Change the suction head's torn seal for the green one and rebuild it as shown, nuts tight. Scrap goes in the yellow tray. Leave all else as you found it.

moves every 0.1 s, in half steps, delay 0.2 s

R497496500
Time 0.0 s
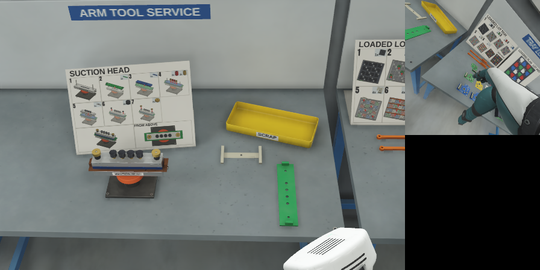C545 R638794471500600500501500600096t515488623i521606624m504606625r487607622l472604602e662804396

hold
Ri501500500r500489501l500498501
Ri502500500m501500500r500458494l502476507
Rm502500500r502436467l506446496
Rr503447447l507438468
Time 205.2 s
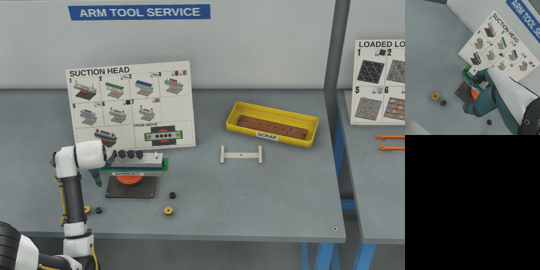C545 R397817516500600500481500598050t515514625i524579626m507579626r490540566l479539559e396813428

R481596479501486502500
R489578488501490502500
R494554494
R497526499
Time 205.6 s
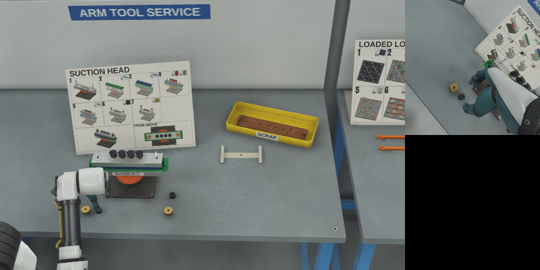C545 R393836511500600500471500596050t515514625i524579626m507579626r490540566l479539559e392817416

R497508499
hold
hold
hold
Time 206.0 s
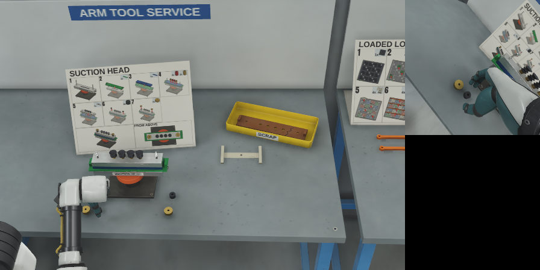C545 R393840511500600501470499595050t515514625i524579626m507579626r490540566l479539559e391818414

hold
hold
R498498501
R499498503
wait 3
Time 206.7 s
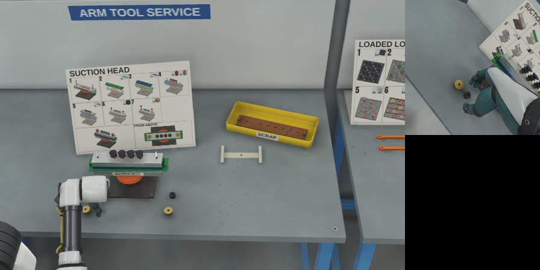C545 R393840511500600501470499595050t515514625i524579626m507579626r490540566l479539559e391817415

R498514501499498498500t500505500i500494500m500494500
R499528503
R498520501t500505500i499494500m500494500
R500504500t500505500i499497500
R499498498t500504499i499497499m500497499
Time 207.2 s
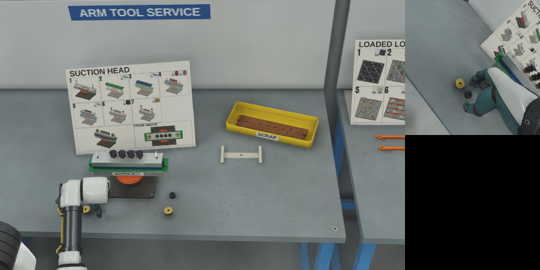C545 R393844512500600500469500595041t515518625i524574626m507574626r490540566l479539559e391818414

Rt501515497i499492498m499492497r500500498l500501498
Rt500501500i501500500m500499500r500500501l501500500
Ri501502501
Rt499505501i501493501m500492501l500500501
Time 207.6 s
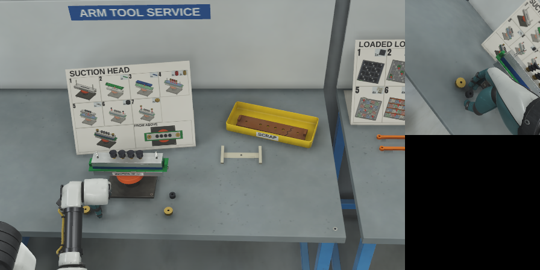C545 R393844512500600500469500595026t515527623i523568624m506568624r490540565l478539558e391818414

Rt500510500i500489500m500488500
Rt500512500i500487500
Rt501504499i499497499m500499499r500500499
Rt501507497i499498498m500499498r500500497l501500498
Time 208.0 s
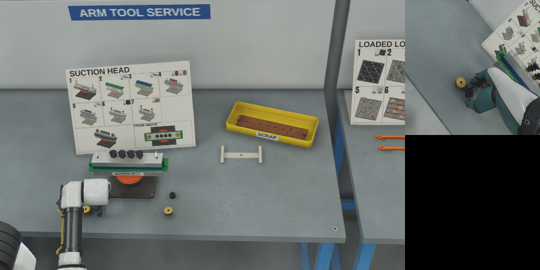C545 R393844512500600500469500595015t515532624i524562626m506561625r490540566l478539559e391818414

Rt502513495i498496497m499497497
R498492501t501512496i499494498r500500497l501500497
R498480501i499492498m500495498r500500497
R499458506500504500500l500500498
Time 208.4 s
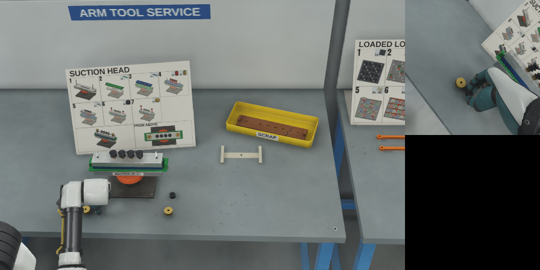C545 R393844512500600500469500595012t515534623i524562625m506560624r491540564l479539558e391818414

R498436516500508500500t501511497r499500497l500500498
R498416530500512500500r499500497l500500498
R496404544500520500500t501512496l500501498
R497400557500526500500t501513496i498492498m499495499r500501497l500501498
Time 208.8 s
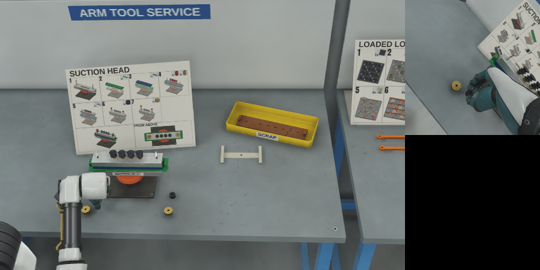C545 R393835514500600500473500596012t515534624i524561625m507560624r490540561l479539555e390816421

R499402566500528500500l500501498
R500408572499528498500
R499416578499526498500
R497436572499520498500i499491497r500501499l500501499
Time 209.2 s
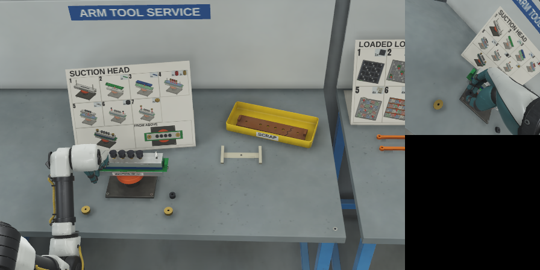C545 R393814527500600500492500600012t515534623i523561626m506560625r490541558l478541552e383810442

R499464556502512499500
R498490533502504499500
R499502513r500501499
hold
